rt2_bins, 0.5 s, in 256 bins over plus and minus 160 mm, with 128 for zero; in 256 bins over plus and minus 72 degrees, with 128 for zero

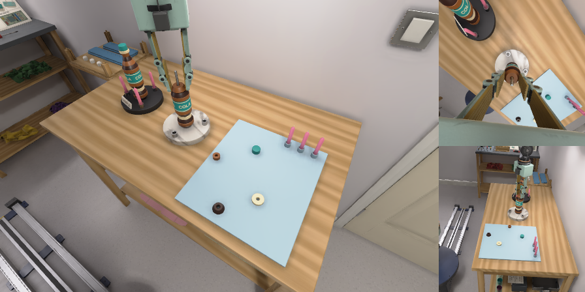R 771 127 205, -1 0 -100, 61 -79 0, 44. Camera 365 -294 567, 53 36 -76, 53 -85 -3

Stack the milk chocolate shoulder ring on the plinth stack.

0 128 128 128 128 128 128 169
